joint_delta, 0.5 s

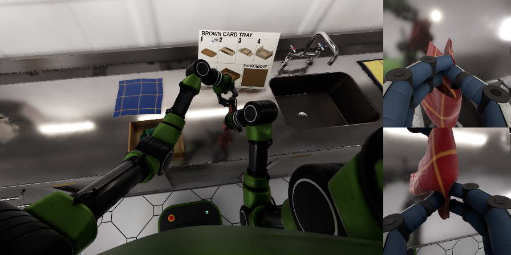R joints 6 -8 139 24 -109 81, 456 -260 176, 47 -33 -82, 0 -93 37, 1, tips 0 -11 145, 12 7 146, -12 6 146. L joints -33 38 68 55 -74 124, 559 -255 167, -12 -37 -92, 0 -93 38, 0, tips 0 5 146, 12 -3 146, -12 -7 149. Torso joints 725. Base. Camera 99 -11 813, 48 -7 -88, -15 -99 0

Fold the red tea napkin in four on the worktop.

R460466461329557423499t500510496i500494497m500493497 L498479411689610318501t500489495i500504498m500512495 B500500500
